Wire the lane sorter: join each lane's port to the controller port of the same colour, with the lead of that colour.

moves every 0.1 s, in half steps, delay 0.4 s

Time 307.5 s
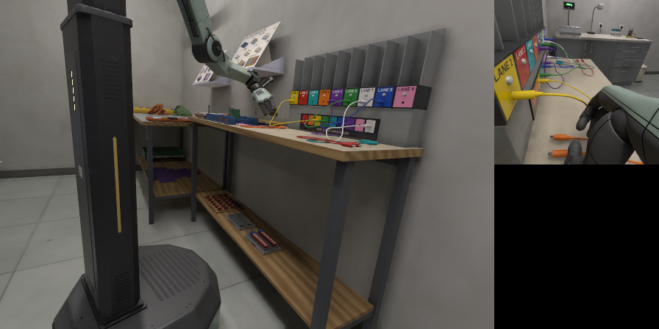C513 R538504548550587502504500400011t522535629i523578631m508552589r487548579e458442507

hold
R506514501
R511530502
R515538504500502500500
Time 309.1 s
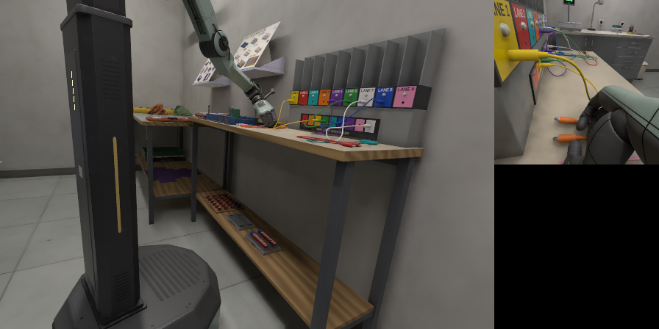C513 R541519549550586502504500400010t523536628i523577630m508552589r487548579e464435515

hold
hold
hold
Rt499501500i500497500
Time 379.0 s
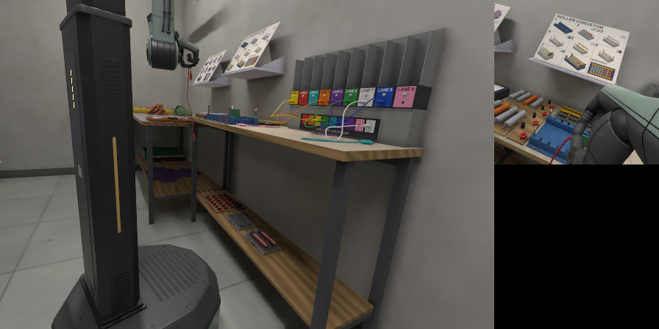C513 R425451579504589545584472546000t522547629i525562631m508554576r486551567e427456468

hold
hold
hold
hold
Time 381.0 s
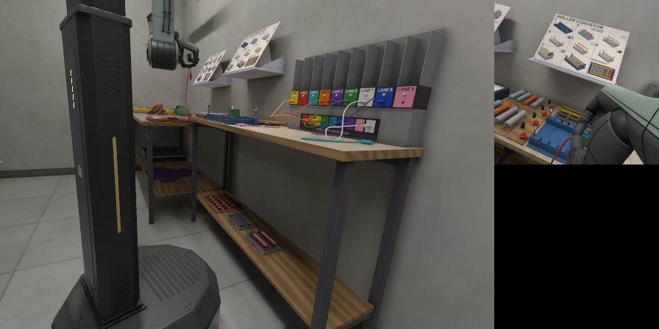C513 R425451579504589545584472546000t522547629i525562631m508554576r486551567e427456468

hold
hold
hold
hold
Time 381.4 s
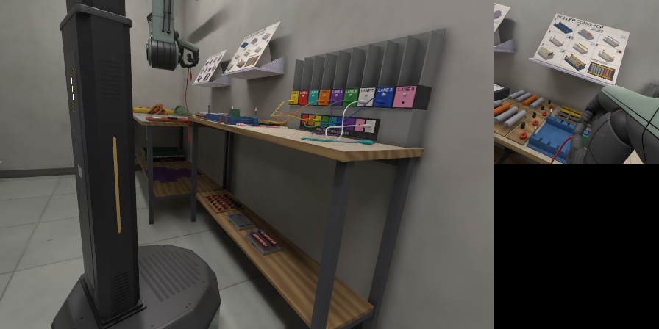C513 R425451579504589545584472546000t522547629i525562631m508554576r486551567e427456468

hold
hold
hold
R500492500
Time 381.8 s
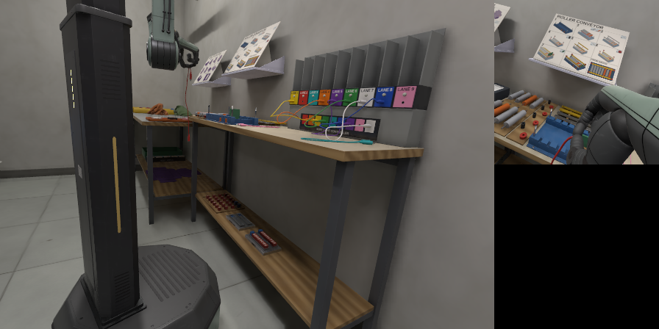C513 R425451579504589545584472546000t522547629i525562631m508554576r486551567e427456468

R500484500502502499500
R502478499505504497500
R503472501504506495500
R503464501504508495500
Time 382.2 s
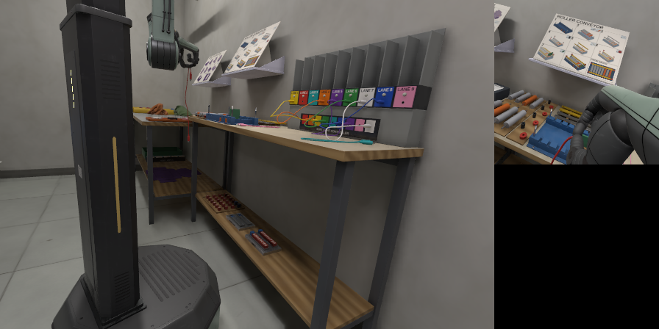C513 R425450579504589545584472546000t522547629i525562631m508554576r486551567e426456469

R504458499507508496500
R506452501507510493500
R506444501509512492500
R507436500509514492500
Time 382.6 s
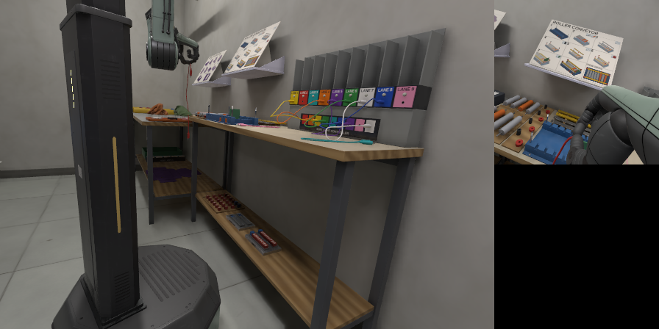C513 R425444579509587548585468541000t522547629i525562631m508554576r486551567e425455472

R509430499510516491500
R516426499511518488500
R522426497511518488500
R528426495508520487500
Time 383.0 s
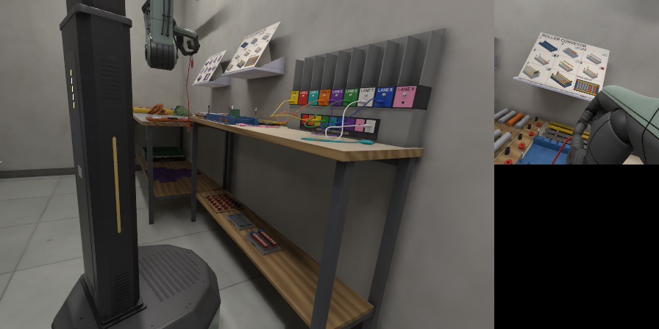C513 R427431579519583552587461531000t522547629i525562631m508554576r486551567e421454479

R533430495508524487500
R537434494508524487500
R542436491507522486500
R550440488507524486500
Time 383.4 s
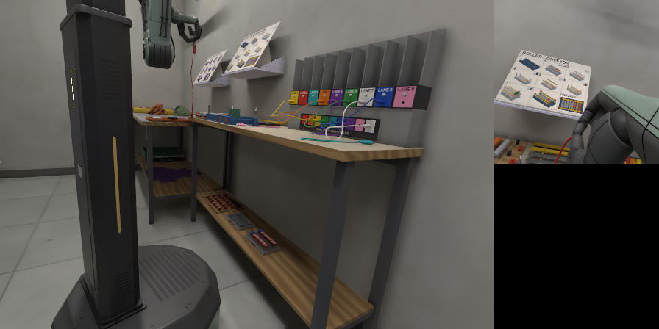C513 R433414578534577555586451516000t522547629i525562631m508554576r486551567e415452489

R556448486507526486500
R561454483504524488500
R567462481501522490500
R572470478501522490500
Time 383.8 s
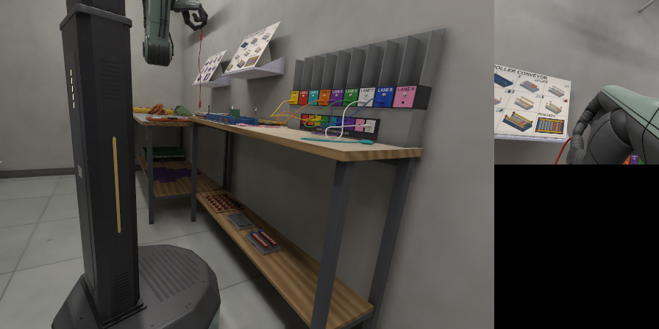C513 R441401577548570552583444500000t522547629i525562631m508554576r486551567e412449496

R574478474502522492500
R575482471500522493500
R576486470500520493500
R575490469498518494500
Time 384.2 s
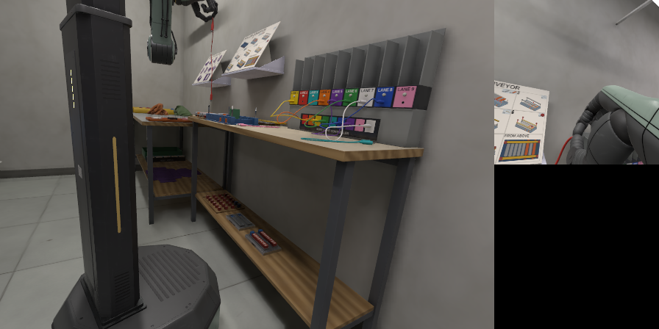C513 R458390572564564542575436482000t522547629i525562631m508554576r486551567e415446504

R575494469498518497500
R576498466498516497500
R577504465496514498500
R575510464497514499500
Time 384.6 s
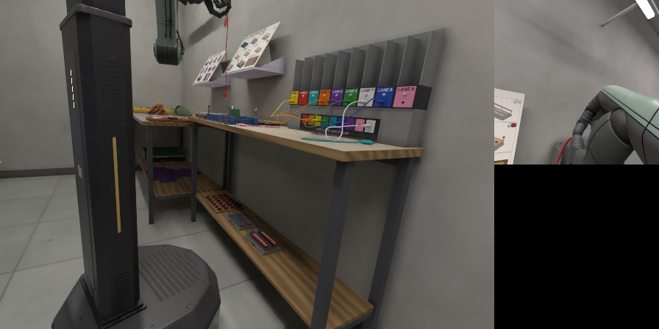C513 R476387565573561531569433472000t522547629i525562631m508554576r486551567e421446505

R573514465497512499500
R571520466496510501500
R568524469496510501500
R565524471496510501500
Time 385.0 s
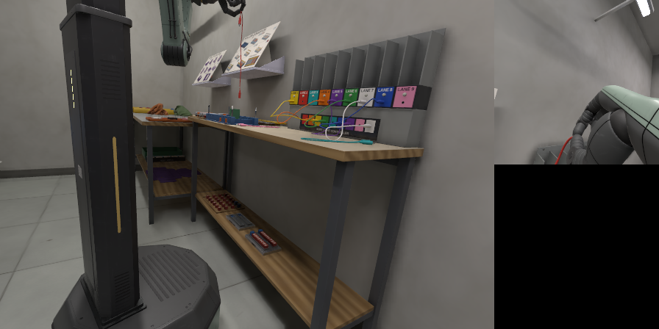C513 R493388556576561521564432465000t522547629i525562631m508554576r486551567e429447504

R561526473496510501500
R558528475496508501500
R553528479497506502500
R547530480495504503500
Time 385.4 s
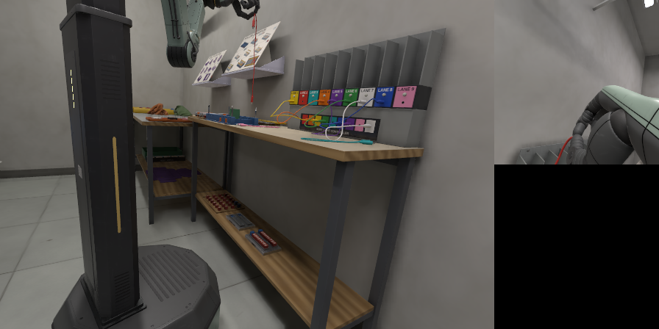C513 R509393549577562513562431463000t522547629i525562631m508554576r486551567e436449499

R542530484495504503500
R533526488497502502500
R525522490498502501500
R519518492497502499500
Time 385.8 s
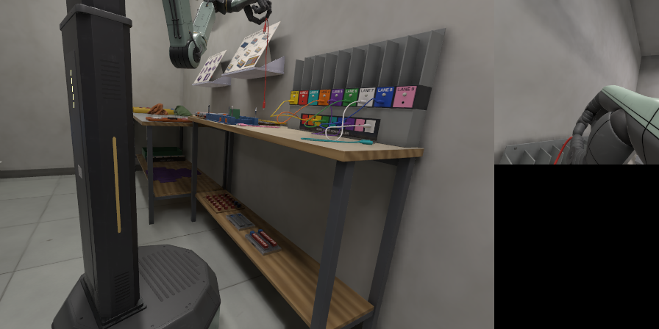C513 R521399543576564506561431462000t522547629i525562631m508554576r486551567e440450494

R516516492
R513512494498500501500
R511508495
hold
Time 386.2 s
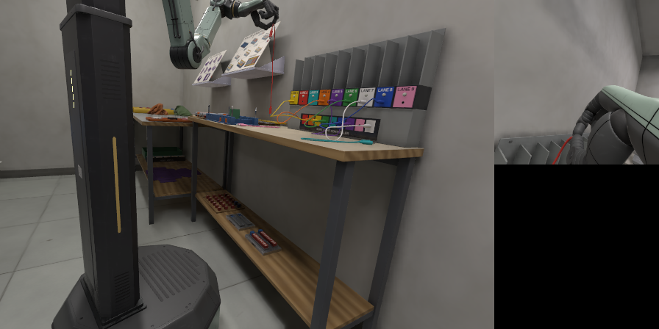C513 R528405541576565503561430463000t522547629i525562631m508554576r486551567e441451491

hold
hold
R500500500
hold
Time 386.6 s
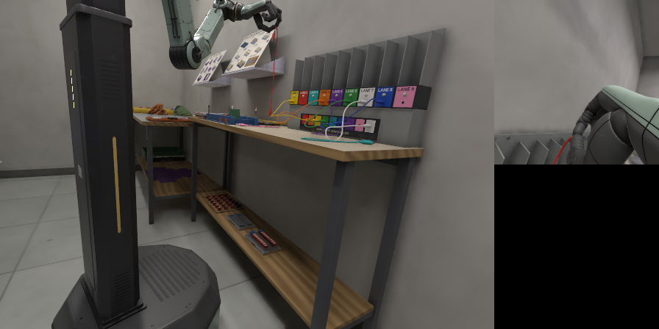C513 R530407539575566503562431463000t522547629i525562631m508554576r486551567e441452489

hold
R505504504499502503500
R510508508
R511512509502500503500
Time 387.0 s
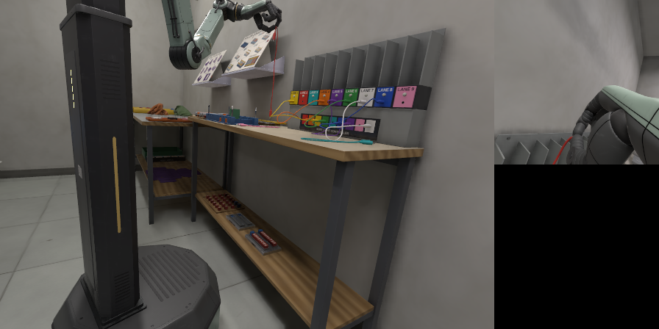C513 R530407539575566503562431463000t522547629i525562631m508554576r486551567e441452489

R511512509502500503500
R511512509501502504500
R513512508
R517516510501500504500
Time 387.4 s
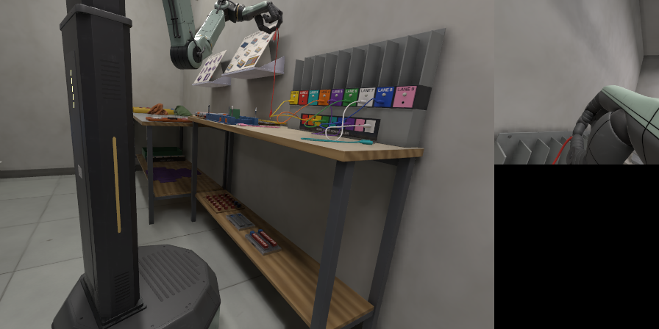C513 R532409541574567503563432462000t522547629i525562631m508554576r486551567e442451490

R519518514502500506500
R516518513502500506500
R512514511502502503500
R511512509502502503500
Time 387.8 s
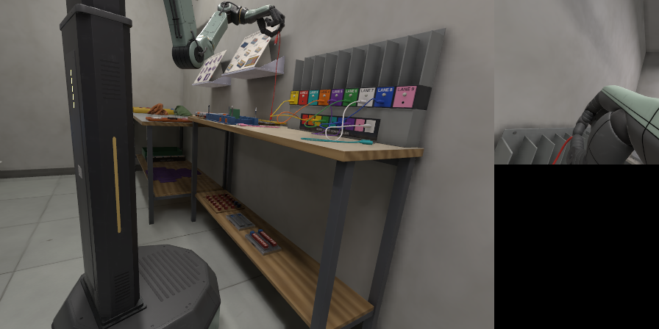C513 R535412543572569502565434462000t522547629i525562631m508554576r486551567e444451492

R510512508501500504500
R510512508
R509510506502500503500
R492514496504496509500
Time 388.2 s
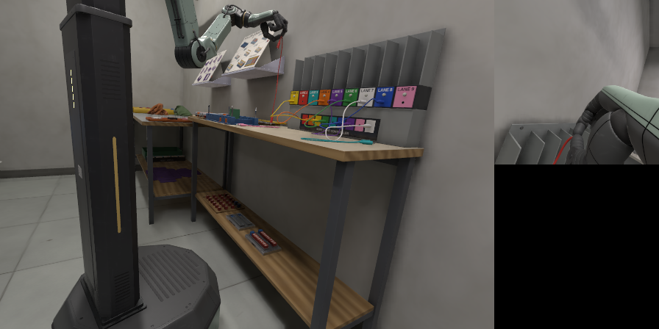C513 R538415546570572503566437460000t522547629i525562631m508554576r486551567e446450494

R471522486506492516500
R457532476508488523500
R451540470509486528500
R450544469505482528500
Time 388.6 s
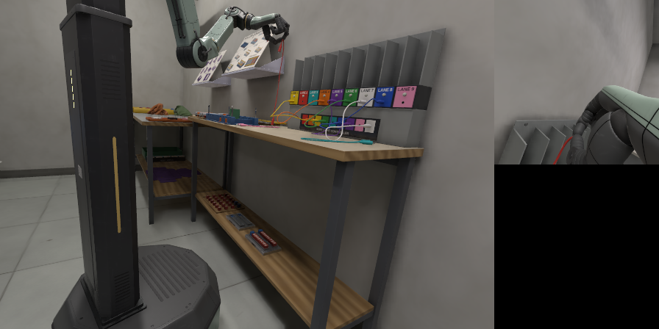C513 R538419547566575504570441460000t522547629i525562631m508554576r486551567e446450494

R454548471502480528500
R458552473499480527500
R459554472497478528500
R460556469497478528500
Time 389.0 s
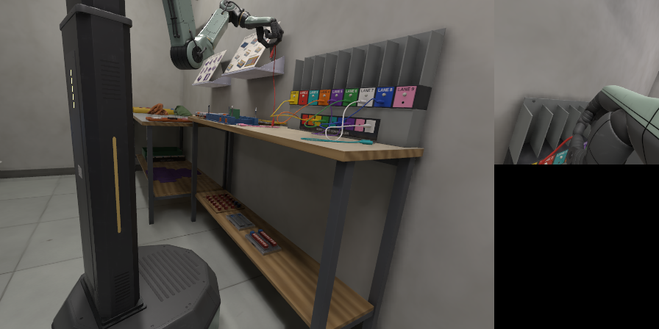C513 R527428541550585515584457466000t522547629i525562631m508554576r486551567e442453485

R464556469499476527500
R472552469498474523500
R476550468497470521500
R480550467498468518500
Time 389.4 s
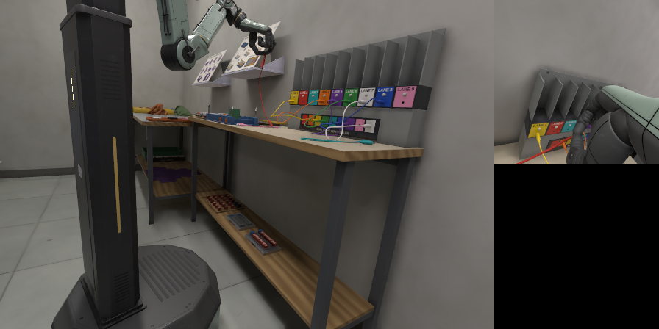C513 R518439536530593521594474479000t522547629i525562631m508554576r486551567e438455477

R485548467497468517500
R487548466497468517500
R488550465500468517500
R494550463500466517500
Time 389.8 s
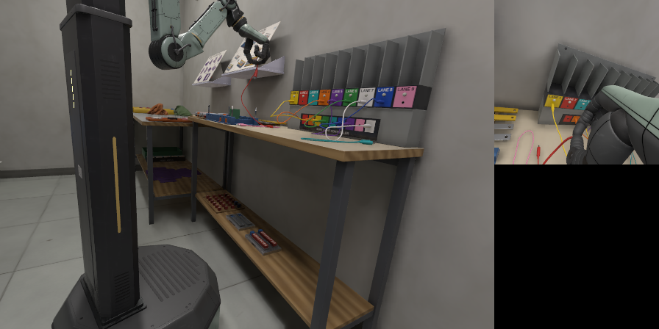C513 R510452528507597523600492504000t522547629i525562631m508554576r486551567e430456463

R499548460500468514500
R507548457504470509500
R515550454508470504500
R522550451509472503500
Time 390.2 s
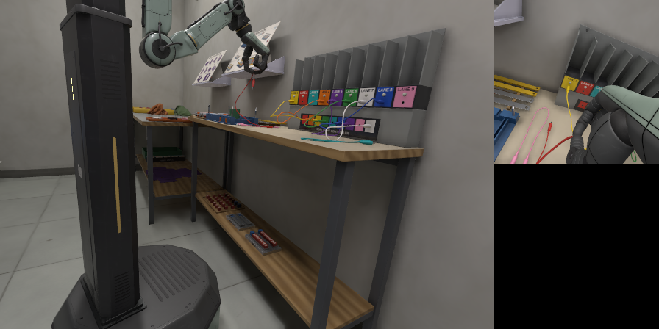C513 R507463520488597521595505530000t522547629i525562631m508554576r486551567e424456460

R529550449509472503500
R530548448509470503500
R531548450508470502500
R532548452508472502500
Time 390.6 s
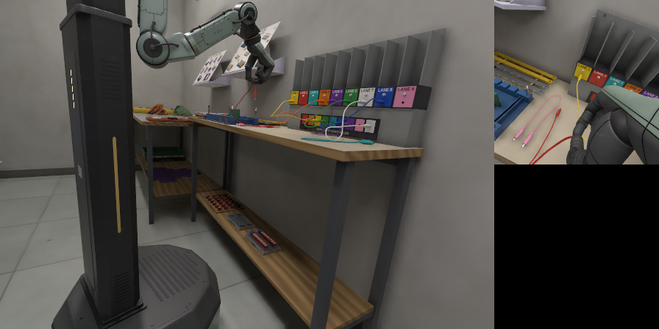C513 R509474509478595523585508551000t522547629i525562631m508554576r486551567e423456461

R535546452508474502500
R536540457507476500500
R532536462506478501500
R528530469504482499500
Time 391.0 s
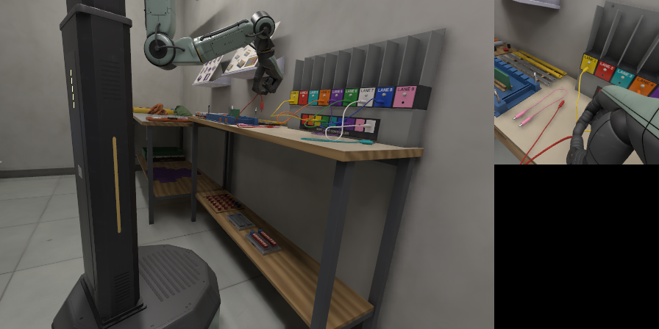C513 R516485498470592524571505570000t522547629i525562631m508554576r486551567e432456463

R523522477504486499500
R513512487
hold
hold
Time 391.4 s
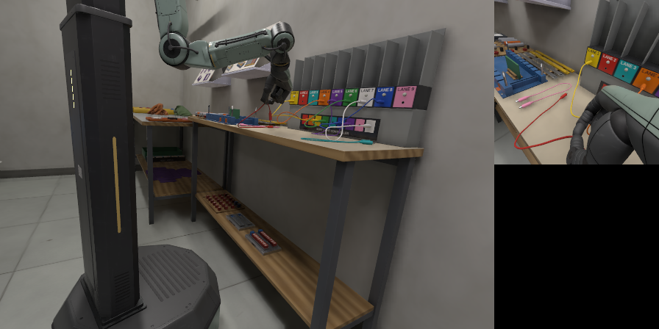C513 R523494490466591524558500581000t522547629i525562631m508554576r486551567e444455460

hold
hold
R516500492498494497500
R529502483494490492500
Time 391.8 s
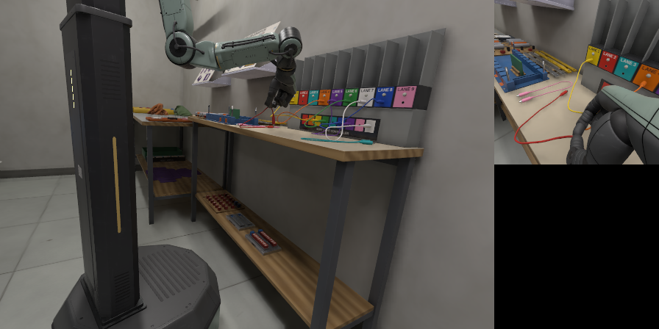C513 R525495488465590524556500583000t522547629i525562631m508554576r486551567e447454460

R536502478493488490500
R539502479493488490500
R539502479495488489500
R537504480495486489500
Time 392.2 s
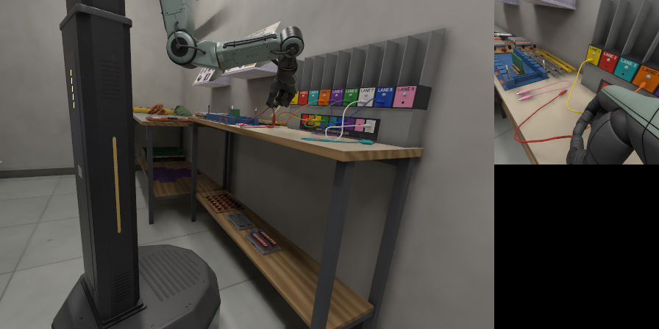C513 R528495486467592521553500585000t522547629i525562631m508554576r486551567e451454459

R538506481494486487500
R539508483494486487500
R538510484494484487500
R539514486494482484500
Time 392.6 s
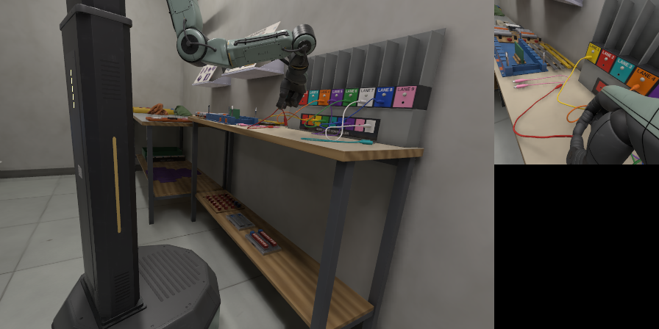C513 R537496481472595514544499590000t522547629i525562631m508554576r486551567e459451457

R537516487493482483500
R530520492493482483500
R511524498497486488500
R491528504498490494500
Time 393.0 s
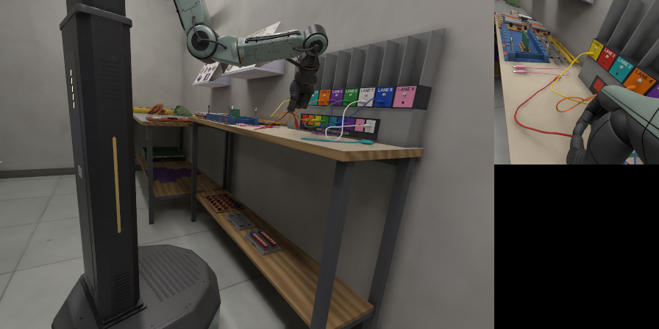C513 R546499477481598507532499595000t522547629i525562631m508554576r486551567e467448456

R480532509499494498500
R475536510500496500500
R480538509501498502500
R487538509501500504500
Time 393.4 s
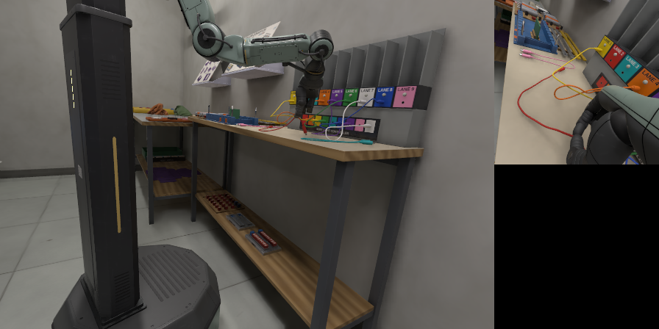C513 R549505476489599502521500598000t522547629i525562631m508554576r486551567e469448456

R491538508
R493532504501500502500
R495518503501500502500
R498504501
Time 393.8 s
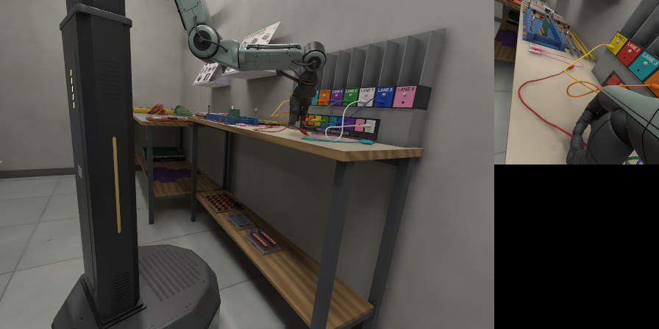C513 R545513478487599502519500598000t522547629i525562631m508554576r486551567e467449457

hold
hold
R492500498500498500500
R483500497500496500500
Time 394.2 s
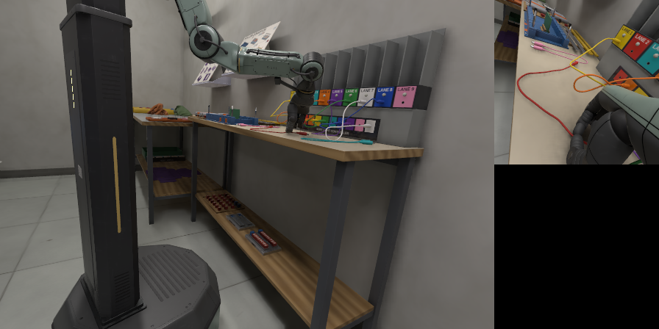C513 R544518479486599503519500598000t522547629i525562631m508554576r486551567e467449457

R481502496500496500500
R481502496500496500500
R481502496500494500500
R483502497
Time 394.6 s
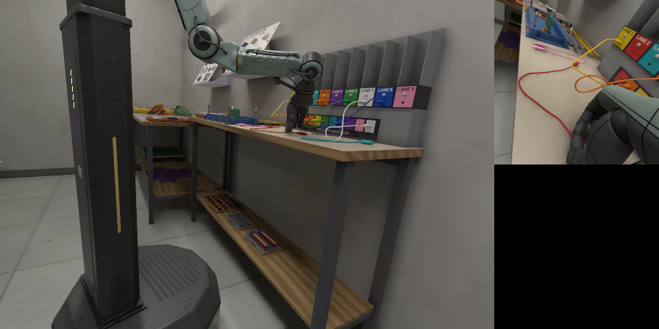C513 R542518478486599503517500598000t522547629i525562631m508554576r486551567e465449457

hold
R497500499
hold
hold
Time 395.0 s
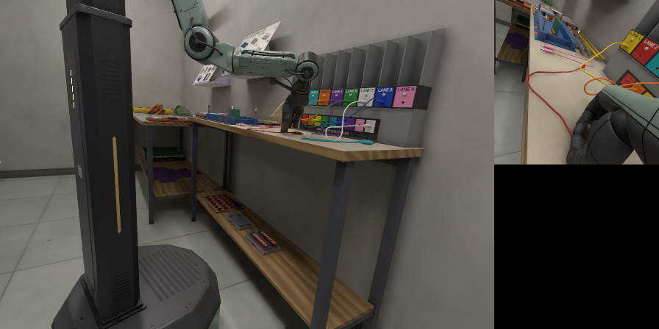C513 R538518477486599502514500599000t522547629i525562631m508554576r486551567e462450458

hold
Rt501507496i501494495m500500502r500499502
Rt500497498i499506498m500499505r500499506
Rt500490500i499513499m500497510r500496509
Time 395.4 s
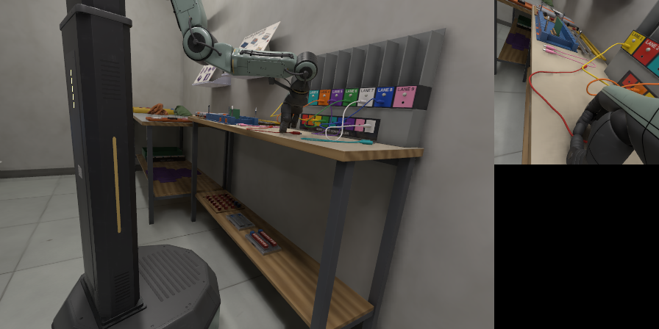C513 R537518477486599502514500599000t522547629i525562631m508554576r486551567e462450458

Rt500488501i498514500m500499510r500497508
Rt500492501r500499506
Ri500503500m500501504
Rr500501502
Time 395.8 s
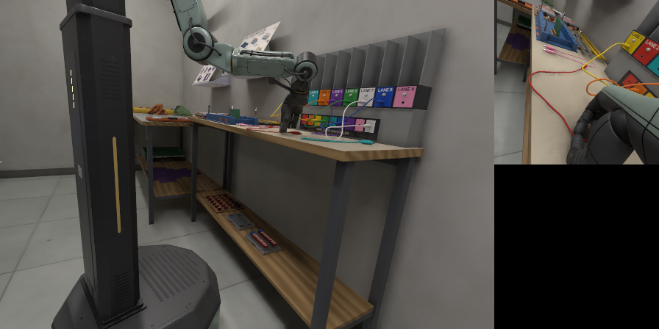C513 R537518477486599502514500599000t522544627i525568629m508552581r486549573e462450458

hold
hold
hold
hold
hold
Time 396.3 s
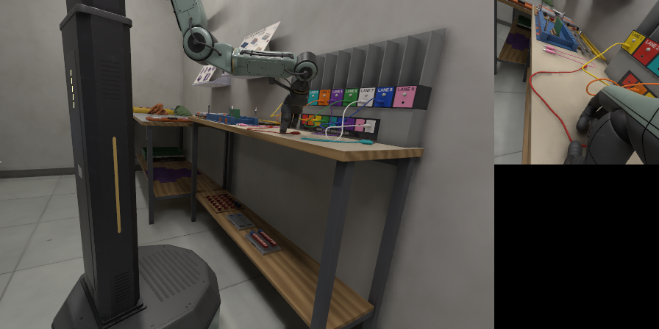C513 R538518477486599502514500599010t522536628i524577630m508552589r486549580e462450458

R500492500500502500500
R500482500500506500500
R500470500500516500500
R500464500501526502500
R499464498501530504500
R499466498501532504500
R501470497502534503500
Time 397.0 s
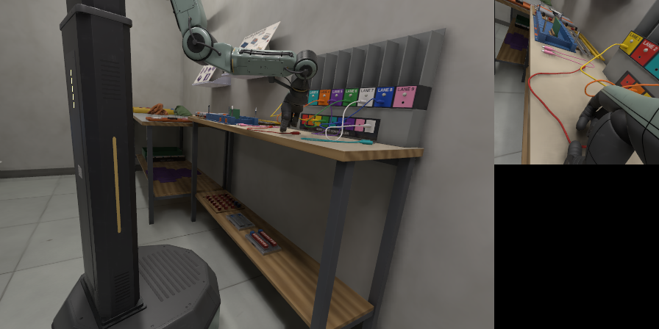C513 R538515477486599503518500598010t522536628i524577630m508552589r486549580e460451458

R502470499502536503500
R502472499502536503500
R501474497502536503500
R501482497502536503500
